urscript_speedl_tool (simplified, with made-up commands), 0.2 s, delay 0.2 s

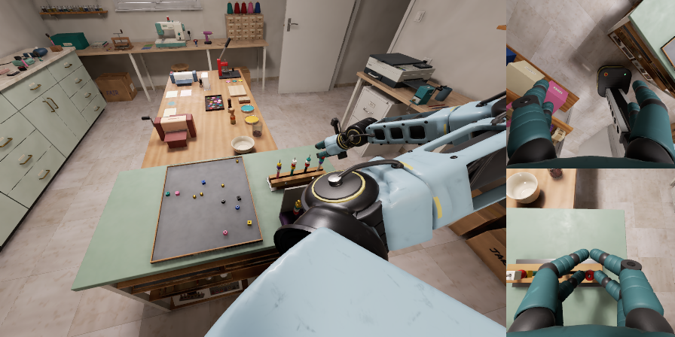R 284 479 560, -14 81 57, 97 0 24, 0, tips 19 -9 130, 19 7 130, -19 12 131, -19 -16 131. L -471 260 -136, 0 100 0, 58 0 81, 112, tips 19 66 131, 19 -66 131, -19 -66 131, -19 66 131. Base. Head -54 46. Camera 619, 0 72 70, 100 0 0

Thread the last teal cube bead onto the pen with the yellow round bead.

right: speedl(in_tool([0.103, -0.041, -0.130, 0.05, -0.01, -0.07]), a=5)
right: rq_move(183)
right: set_thumb([0.000, 0.000, 0.000])
right: set_index([0.000, 0.000, 0.000])
right: set_middle([0.000, 0.000, 0.000])
right: set_ring([0.000, 0.000, 0.000])
left: speedl(in_tool([0.000, 0.000, 0.000, 0.00, 0.00, 0.00]), a=5)
left: rq_move(0)
left: set_thumb([0.000, 0.000, 0.000])
left: set_index([0.000, 0.000, 0.000])
left: set_middle([0.000, 0.000, 0.000])
left: set_ring([0.000, 0.000, 0.000])
set_base([0.000, 0.000, 0.00])
set_head([0.00, 0.00])
